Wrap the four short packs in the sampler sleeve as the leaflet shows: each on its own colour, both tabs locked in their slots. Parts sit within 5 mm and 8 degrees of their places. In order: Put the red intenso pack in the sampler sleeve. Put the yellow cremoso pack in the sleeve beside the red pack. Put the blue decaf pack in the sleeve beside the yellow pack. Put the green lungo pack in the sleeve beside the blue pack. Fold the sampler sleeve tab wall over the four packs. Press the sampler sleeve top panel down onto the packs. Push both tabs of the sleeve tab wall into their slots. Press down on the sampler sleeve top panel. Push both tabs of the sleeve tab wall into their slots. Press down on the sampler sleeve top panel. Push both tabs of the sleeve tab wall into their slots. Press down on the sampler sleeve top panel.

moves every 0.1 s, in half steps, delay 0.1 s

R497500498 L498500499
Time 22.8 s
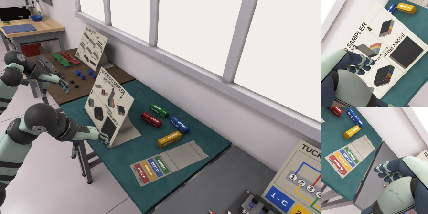C536 R452626361500600501583499556081t513490603i518589604m503590605r489590602e390637324 L393630440500600500417499444081t513510603i518411604m503411605r489410602e338637400

R497498498 L498498499
R498492499e503494502 L497492498e502494501
R498484499e503486502 L496484500e502484501
R497474498e502476501 L497474498e502476501
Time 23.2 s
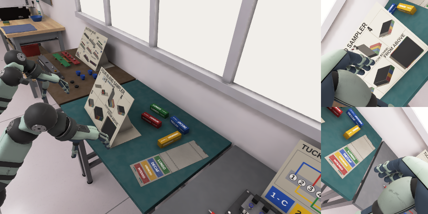C536 R452625361500600500583500556081t513490603i518589604m503590605r489590602e391635324 L393628440499600500417499444081t513510603i518411604m503411605r489410602e338636400

R496466500e502470501 L498468499e502470501
R498460499e502462501 L498460499e503462502
R498454499e505458503 L497454501e502458504
R498448499e515464507 L498448499e503458507
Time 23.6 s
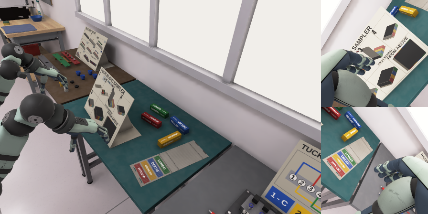C536 R452616361500600500583500556081t513490603i518589604m503590605r489590602e391628324 L393620440499600500417499444081t513510603i518411604m503411605r489410602e338628401

R498444499e524470507 L497446498e504460509
R498448499e520468505 L497448498e503460507
R498454499e508462502 L498454499e502458504
R497454498e508460502 L498454499e502458504
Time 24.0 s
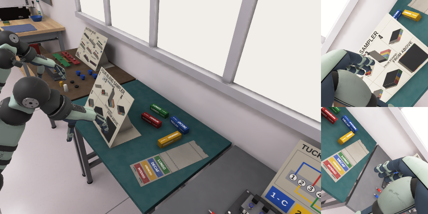C536 R452606361500600500583500556081t513490603i518589604m503590605r489590602e394620325 L393609440499600500417499444081t513510603i518411604m503411605r489410602e339619401

R496454500e505460503 L496452500e502458504
R497458498e499456502 L496456500e502458501
R497458498e499456502 L498458499e502458501
R497458498e497456501 L498458499e502458501
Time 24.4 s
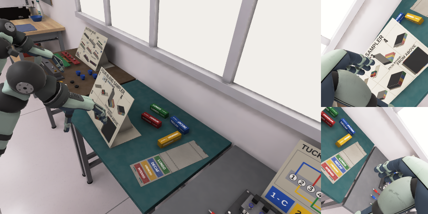C536 R452595361500600501583500556081t513490603i518589604m503590605r489590602e394611325 L393599440499600499417499444081t513510603i518411604m503411605r489410602e338610401

R498456499e506460501 L497456498e502458504
R497456501e502458501 L497456498e503458502
R498454499e506460501 L498454499e502458504
R497456498e502456501 L498456499e502458501
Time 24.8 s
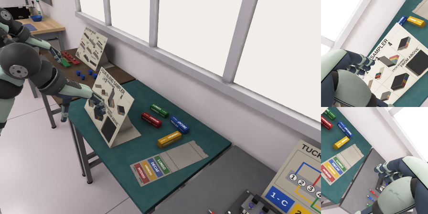C536 R452587361500600500583499556081t513490603i518589604m503590605r489590602e394602325 L393591440499600500417499444081t513510603i518411604m503411605r489410602e339601402

R497458498e499456502 L496458500e502458501
R496456500e503458502 L497456498e503458502
R496456500e503458502 L497456498e503458502
R497456498e506460501 L498454499e502458504
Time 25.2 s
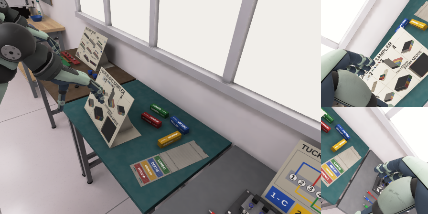C536 R452578361500600500583500556081t513490603i518589604m503590605r489590602e394593325 L393582440500600500417499444081t513510603i518411604m503411605r489410602e339592401

R497456498e502458501 L498456499e502458504
R497456498e504460500 L496456500e502458504
R497458498e500458500 L497458498e502458501
R497458498e503460502 L497458498e503460502
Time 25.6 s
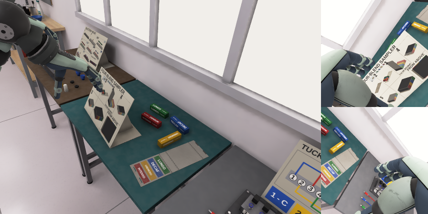C536 R452569361500600500583500556081t513490603i518589604m503590605r489590602e394584325 L393573440499600500417499444081t513510603i518411604m503411605r489410602e338583401

R497456498e505460503 L497456498e503460502
R498456499e503458502 L496456500e503458502
R498456499e502456501 L497456501e502458504
R496454500e502458501 L497456498e502458504
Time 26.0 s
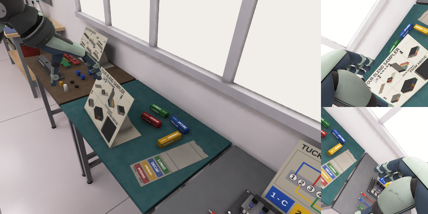C536 R452559361500600500583500556081t513490603i518589604m503590605r489590602e394575325 L393563440499600499417499444081t513510603i518411604m503411605r489410602e339574402

R494456499e502458501 L497456498e502458501
R497458498e499456502 L497458498e502458501
R497458498e499456502 L497456498e502458501
R497456498e503458502 L497456498e502458504
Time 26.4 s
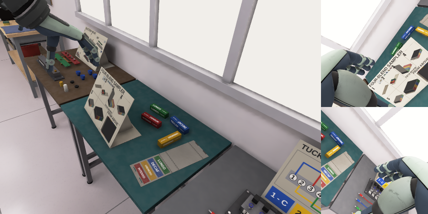C536 R452551361500600501583499556081t513490603i518589604m503590605r489590602e393565325 L393555440499600500417499444081t513510603i518411604m503411605r489410602e338565401

R497458498e497456501 L497458498e502458501
R497464498e486448496 L497464501e501456498
R496472500e480450495 L497472498e500460496
R494480499e489468498 L495480497e501474498
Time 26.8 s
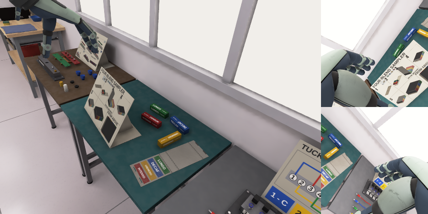C536 R452544361500600500583500556081t513490603i518589604m503590605r489590602e391555324 L393547440499600499417499444081t513510603i518411604m503411605r489410602e338555401

R495488497e501488503 L497488498e503490502
hold
hold
hold
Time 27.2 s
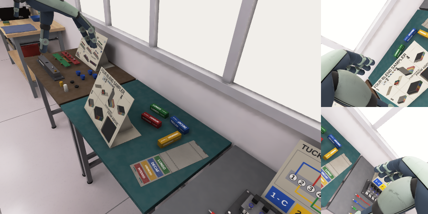C536 R452542361500600500583500556081t513490603i518589604m503590605r489590602e390553324 L393546440499600500417499444081t513510603i518411604m503411605r489410602e338554400

hold
hold
B501501499
B505503493
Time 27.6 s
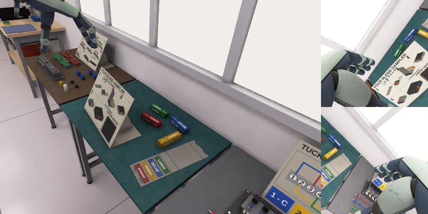C536 R452542361500600500583499556081t513490603i518589604m503590605r489590602e390553324 L393546440500600500417499444081t513510603i518411604m503411605r489410602e338554401

R497500501 B512508484
B521513474
B529518465
B535521457
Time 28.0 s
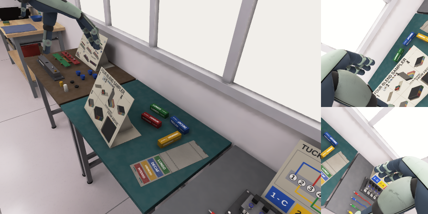C536 R457542359500600501587499550081t513490603i518589604m503590605r489590602e394553328 L403545442500600500414500450081t513510603i518411604m503411605r489410602e347554407

B541525450
L496498500 B547527443
B551530437
B554531433
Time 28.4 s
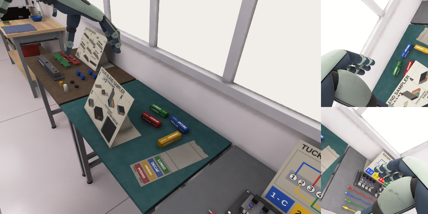C536 R469542357500600500593499536081t513490603i518589604m503590605r489590602e401553335 L429546448499600500407499464081t513510603i518411604m503411605r489410602e368554421

B557532430
B559533429
B558533429
R498500498 B557533430
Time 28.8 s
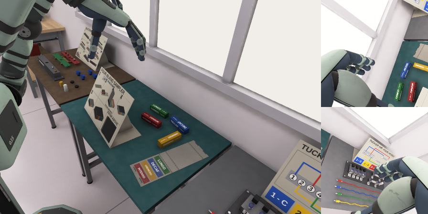C536 R486542350500600500599500514081t513490603i518589604m503590605r489590602e412553342 L468546446499600500401499486081t513510603i518411604m503411605r489410602e397554433

B555531433
B551530437
B546527443
B541524449
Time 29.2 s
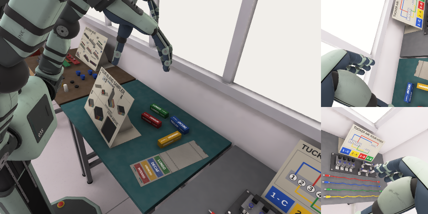C536 R495542342500600500600500498081t513490603i518589604m503590605r489590602e423553347 L493546440499600500400499502081t513510603i518411604m503411605r489410602e425554439

B535521457
B529518465
B521513474
B513508483
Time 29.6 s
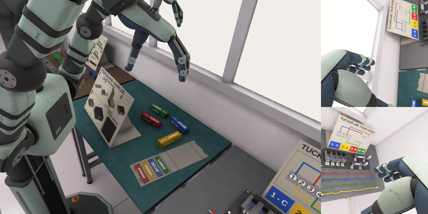C536 R502542336500600500599500486081t513490603i518589604m503590605r489590602e430553348 L511546434499600500401499513081t513510603i518411604m503411605r489410602e441553440

hold
hold
hold
hold
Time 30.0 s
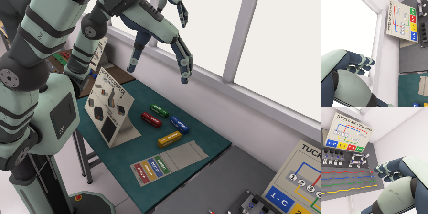C536 R501542335501600500599499486081t513490603i518589604m503590605r489590602e430553349 L510545433500600500401500514081t513510603i518411604m503411605r489410602e443553440

hold
hold
hold
hold
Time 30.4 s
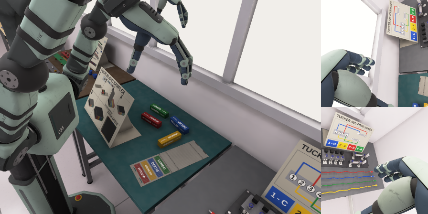C536 R502543335500600500599500486081t513490603i518589604m503590605r489590602e431553348 L511546433499600500401499514081t513510603i518411604m503411605r489410602e443554440

hold
hold
hold
L499530514498494500500t500497501i500503501m500503500r500504500e482490503
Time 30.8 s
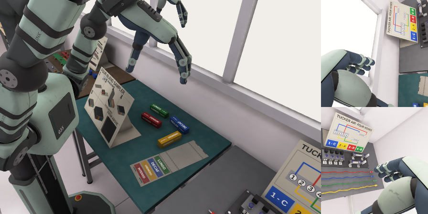C536 R501542335501600500599499486081t513490603i518589604m503590605r489590602e431553348 L510546433500600500401500514081t513510603i518411604m503411605r489410602e443554440

L499560529498488502500t500494501i500507501m500507500r500507500e470482512
L494572534499486504500t500490501i500510501m500510500r500510500e473482528
L492566534499486504500t500489500i500510500m500511500r500510500e476480557
L489562530499488504500t500495500i500502500m500501500r500506500e472478591
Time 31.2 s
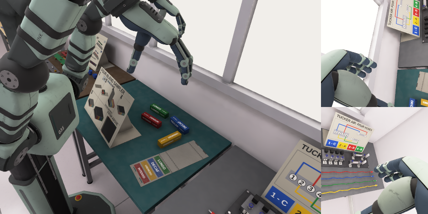C536 R501542334500600500599500486081t513490603i518589604m503590605r489590602e431553348 L510560439497600498400497504065t513499605i518422605m503422605r490421602e437550447

L490568532499486504500t500489501i500505501m500503500r500506500e473484617
L491584538500484502500t500499500i500502500m500502500r500501500e475498625
L492596544498482502500t500497500m500505500r500503500e477508614
L490606545499480504500i500501499m500505500e484516597
